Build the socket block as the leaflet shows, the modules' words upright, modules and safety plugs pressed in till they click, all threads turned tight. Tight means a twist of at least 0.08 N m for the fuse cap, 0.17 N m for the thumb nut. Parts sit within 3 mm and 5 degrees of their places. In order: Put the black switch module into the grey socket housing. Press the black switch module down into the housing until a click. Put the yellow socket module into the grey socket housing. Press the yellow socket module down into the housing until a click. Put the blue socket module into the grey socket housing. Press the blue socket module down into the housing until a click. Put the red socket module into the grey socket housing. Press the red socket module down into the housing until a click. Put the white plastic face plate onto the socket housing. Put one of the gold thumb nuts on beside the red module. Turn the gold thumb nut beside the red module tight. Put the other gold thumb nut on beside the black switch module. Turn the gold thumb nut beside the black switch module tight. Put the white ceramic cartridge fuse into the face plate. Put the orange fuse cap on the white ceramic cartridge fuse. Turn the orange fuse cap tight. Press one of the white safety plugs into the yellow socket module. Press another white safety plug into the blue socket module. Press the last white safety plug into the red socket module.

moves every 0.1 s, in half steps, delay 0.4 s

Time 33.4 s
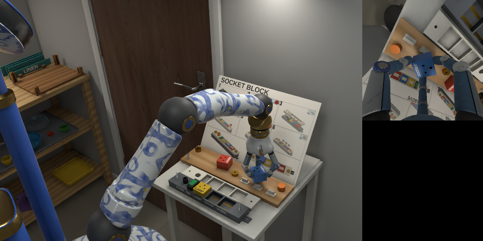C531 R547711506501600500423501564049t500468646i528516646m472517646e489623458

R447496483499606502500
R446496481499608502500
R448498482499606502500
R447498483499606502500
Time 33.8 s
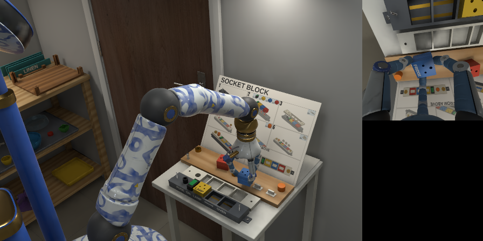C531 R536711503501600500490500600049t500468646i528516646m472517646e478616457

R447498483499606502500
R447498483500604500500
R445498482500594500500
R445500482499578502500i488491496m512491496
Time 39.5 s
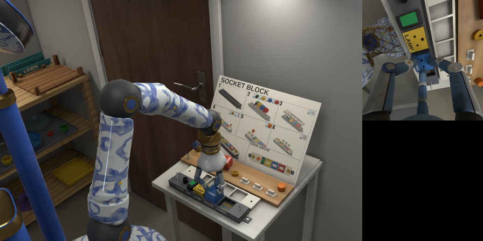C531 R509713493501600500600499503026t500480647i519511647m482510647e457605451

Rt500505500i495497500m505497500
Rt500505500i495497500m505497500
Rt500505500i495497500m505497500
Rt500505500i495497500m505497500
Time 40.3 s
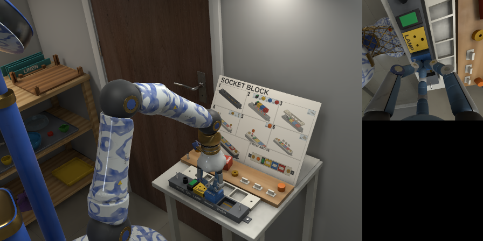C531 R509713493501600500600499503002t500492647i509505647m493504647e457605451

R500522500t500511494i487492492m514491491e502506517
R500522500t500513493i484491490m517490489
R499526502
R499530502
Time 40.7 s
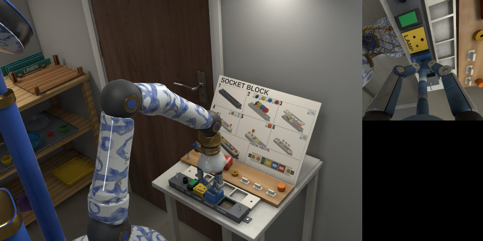C531 R509715493501600500600499503000t500493647i507504647m494504648e457606452

R500526500
hold
R500526500
hold
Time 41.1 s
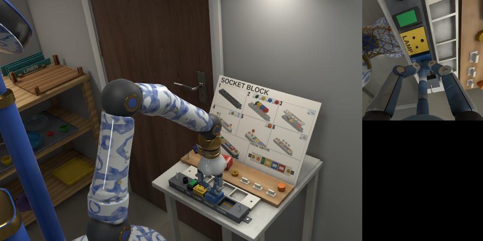C531 R509717493501600501600499503000t500494647i506504647m495504647e457606454

hold
R500510500t500510494i487492491m514491491
R500496503499498502500t500503497i494497496m505496496
R506484518500490500500t500495499i503502499m496502499
R511476534500478500500t500498500i501501500m498501500
R516480554500446500500t500493500i506504500m494504500
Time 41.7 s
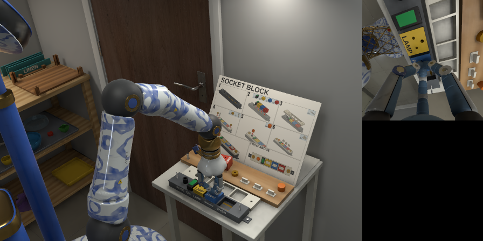C531 R509718493501600501600499503000t500494647i506504647m495504647e458606454

R520490565500416500500t500489501i510506501m490506501
R522494569502400501500t500484500i514508500m486508500
R521496567502398501500t500483500i516509500m484509500
R521496567500396500500t500482500i517510500m483510500
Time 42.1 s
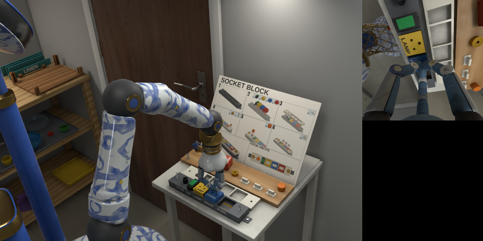C531 R510715496501600500600499508001t500491646i508504646m493504646e458607455

R521496567501396498500t500484500i515508500m485508500
R522496569503396500500i510506500m490506500
R522496566502400501500t500495500
R520498565500412500500
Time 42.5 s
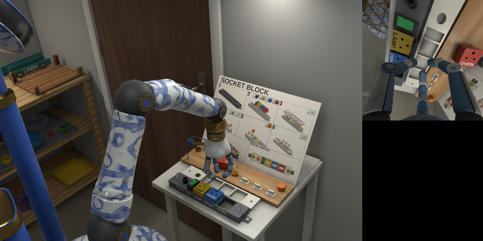C531 R515713511500600500572500570031t500476647i520511646m480511647e464611461

R517500559501432498500
R514502544503460500500
R509504527
R504506514
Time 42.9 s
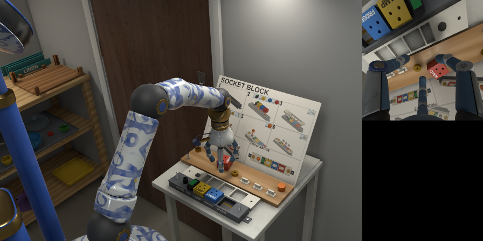C531 R519712525500600500505500600063t500460647i534520646m466520647e472618467

R501506506
hold
hold
hold
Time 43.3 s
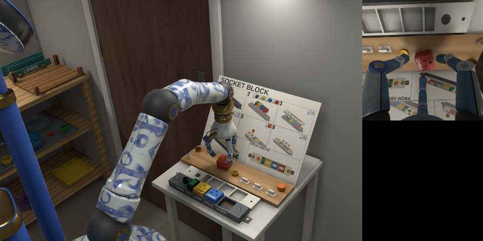C531 R522712535500600500472500596064t500460647i535520646m466520647e477624472

R500502500
hold
hold
hold
R498514499
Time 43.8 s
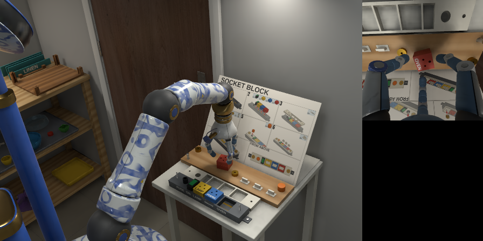C531 R522713535501600501473500596064t500460647i535520646m466520647e477625473

R498528499
R500530500
R500520500
R501510498
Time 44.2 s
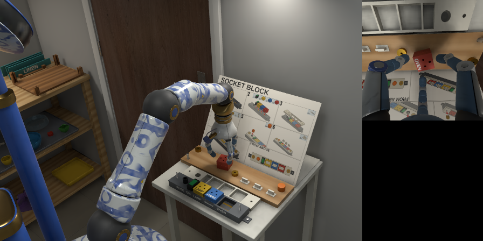C531 R522713536501600501473499596064t500460647i535520646m466520647e477625473

hold
R500500500
Rt500503500i498499500m503498500
Rt500505500i496498500m505497500
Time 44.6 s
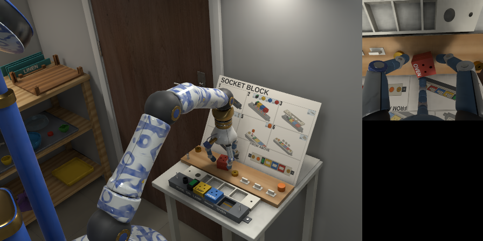C531 R522719535500600501473500596064t500460647i535520646m466520647e478626474

Rt500505500
Rt500505500i496498500m505497500
Rt500505500i496497500m505497500
Rt500505500i496497500m505497500
Rt500500499i499499500m500499500
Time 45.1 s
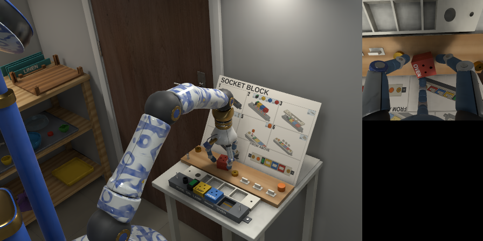C531 R522719535501600501473500596060t500462647i533519646m468519647e478627474

Rt500505499i495497499m506496498
Rt500509497i490494497m511493496
Rt500513496i486492495m515491494
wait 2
R498488483500504500500i487491495
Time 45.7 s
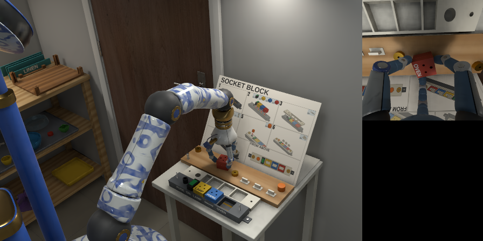C531 R522719535501600501473500596051t500466647i530517647m472517647e478626474

R496476466500514500500
R495472442500548500500
R494478424500582500500
R493480413500604500500
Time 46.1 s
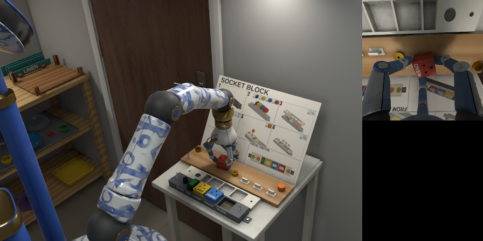C531 R522719535501600501473500596048t500468646i528517646m473516646e478627474

R491480411499610502500
R491482411499612502500e456464465
R493484413499612502500
R491482414499610502500
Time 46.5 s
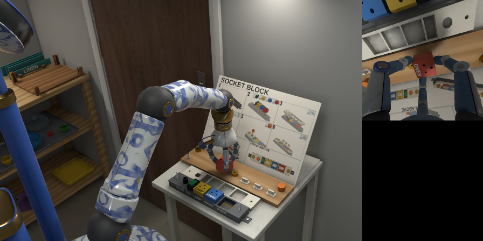C531 R521715525501600501505499600048t500468646i528517646m473516646e473619467

R493484413499606502500
R493488415499586502500
R492496423499558502500
R495506448499528502500
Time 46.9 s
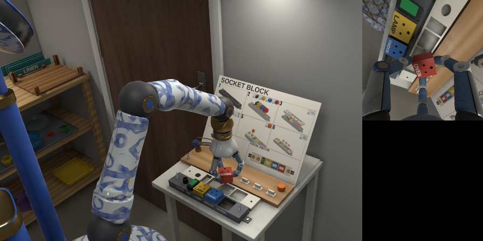C531 R519711506501600502576498565048t500468646i528517646m473516646e464610458

R497514472
R500514490
R500510497
R500506500
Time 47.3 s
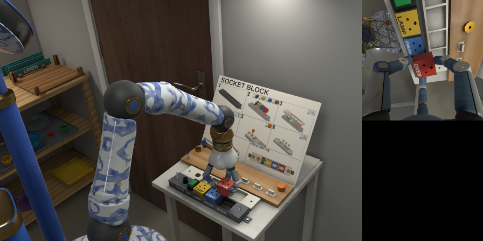C531 R518709488501600502600499509048t500468646i528517646m473516646e459605449

hold
Ri488490495
hold
R500500500
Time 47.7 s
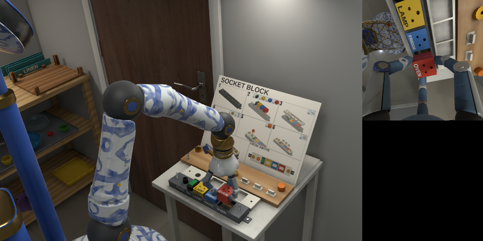C531 R518711485500600501600500505048t500468646i528517646m473516646e459605449

hold
hold
hold
R500506500
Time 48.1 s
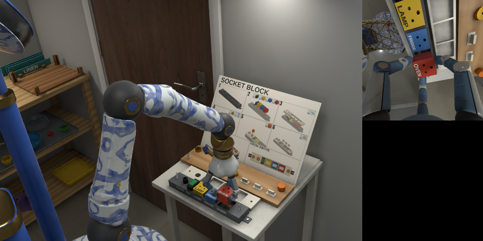C531 R518712485500600501600500505048t500468646i529517646m473516646e459605449

R498510499
R500514497
R501514498
R502514501
R500514500
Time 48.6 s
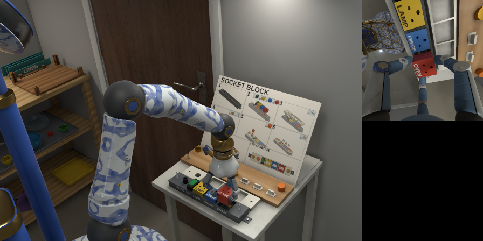C531 R518713485500600501600500505048t500468646i529516646m473516646e459605449

R500514500
R500512500
R500508500m512491496
hold
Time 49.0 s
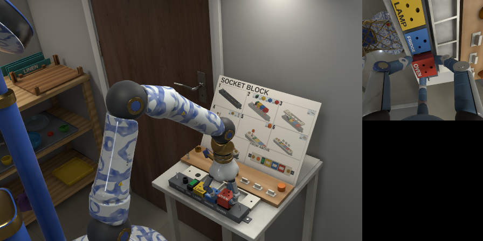C531 R518716485500600501600500505048t500468646i529516646m473516646e460606451

hold
Rt500509498i490493497m509493497
Rt500503499i497498499m503498499
Rt500499500i501500500m500501500
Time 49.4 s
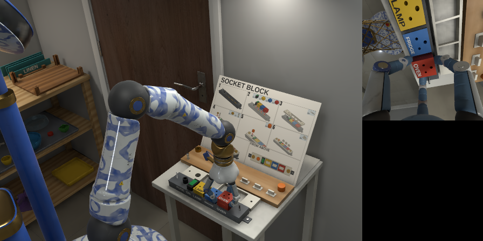C531 R518718485500600501600500505048t500468646i529516646m473516646e461607452

Rt500499500i501501500m499501500
Rt500498500i502501500m499501500
Rt500498500i502501500m498501500
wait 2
R500498500m498501500
R500490500
R500480500
R504478501
R509480502498502499500
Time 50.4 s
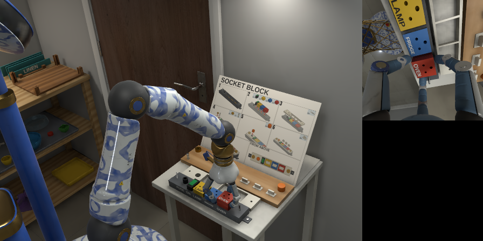C531 R518718485500600501600500505056t500464647i532518646m470518647e461607452

R507488501
hold
hold
Rt500503500i498499500m503498500
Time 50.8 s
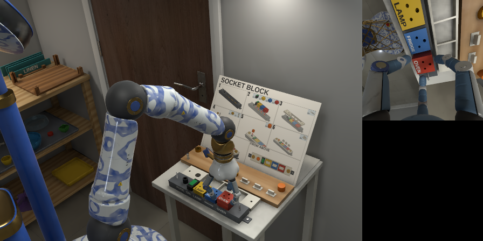C531 R518714485500600501600499505057t500464647i532518646m469518647e460606450

Rt500505500i496498500m505497500
Rt500505500
Rt500505500i496498500m505497500
Rt500505500i496498500m505497500
Rt500505500i496498500m505497500
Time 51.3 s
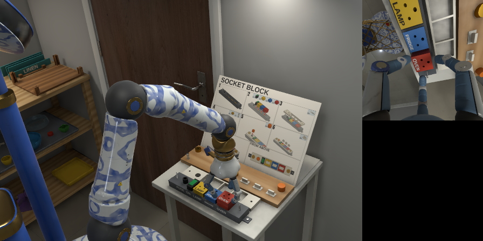C531 R519713485501600500600499504055t500465647i531518646m470518647e460606450

Rt500505500i496497500m505497500
Rt500505500i496497500m505497500
Rt500505500i496497500m505497500
Rt500505500i496498500m505497500
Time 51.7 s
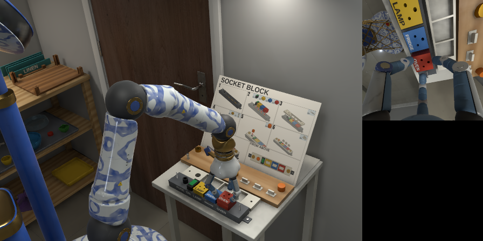C531 R519713485501600500600499504044t500471647i527516646m475515647e460606450

Rt500505500i496498500m505497500
Rt500505500i496498500m505497500
Rt500505500i496498500m505497500
Rt500505500i496498500m505497500
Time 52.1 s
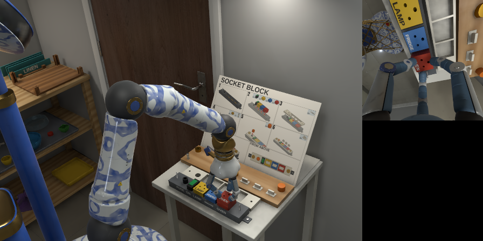C531 R519713485501600500600499504030t500477647i522513646m481511647e460606450

Rt500505500i496498500m505497500
Rt500505500i496497500m505497500
Rt500505500i496497500m505497499
Rt500505500i496497500m505497499
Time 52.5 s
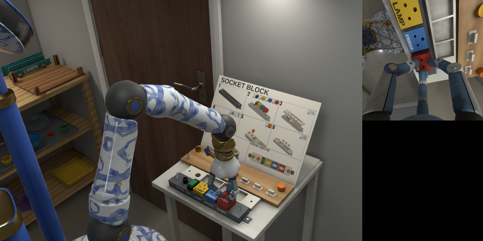C531 R519713485501600500600499504020t500483647i518511646m486508647e460606450

Rt500505500i496498500m505497500
Rt500505500i495498500
Rt500505500i495498500m503498500
R500506500t500504499i495497500
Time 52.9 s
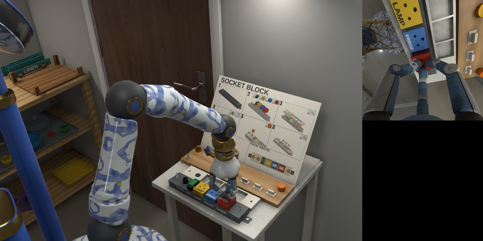C531 R519713485501600500600499504007t500489647i513507647m492505647e460606450

R500514500i495497500
R500518500t500504498i498498499m504497498
R499520502t500507496i494497496m508494495
R499520502t500510495i491495494m511492493
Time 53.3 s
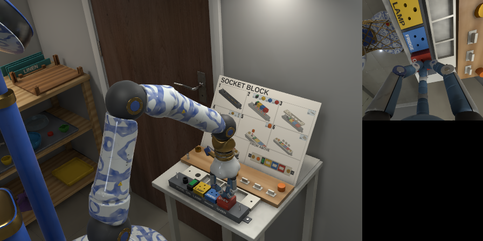C531 R519714485501600500600499504001t500493648i509505647m494505648e460606450

R499522502t500514492i485492490m517490489
R499528502
R499526502t500513493i486492491
R499526502m515490490
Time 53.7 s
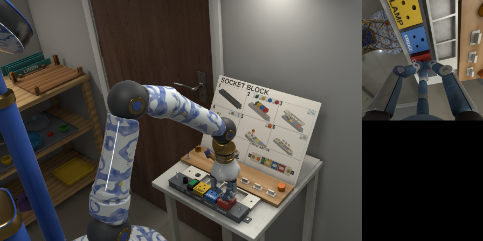C531 R519716485501600500600499504000t500494647i508504647m495504648e461606451

hold
hold
R500510503t500510494i488493492m513491491
R499494507499502502500t500502497i495497496m505495496
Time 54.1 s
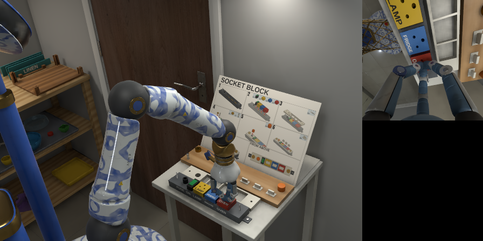C531 R519718484501600501600499504000t500495647i507504646m495505647e462607452

R497486526499516502500t500494499i503501499m496501499
R495484545499536502500t500491500i506503500m493503500
R494494569496566502500i505503501
R494504585492592504500
R493514586492590504500t500499500
R492520575494570501500
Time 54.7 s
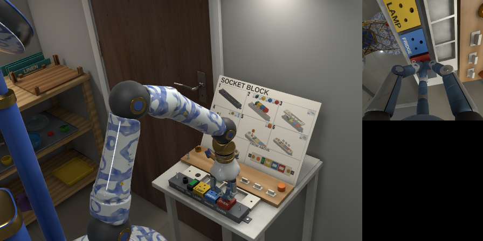C531 R519716487500600500600500500000t500492646i507504646m494504646e461607453

R494524549497540500500m499500500
R499524524t500499500i502501500m498501500
R501518508501502498500
R499510502501500498500
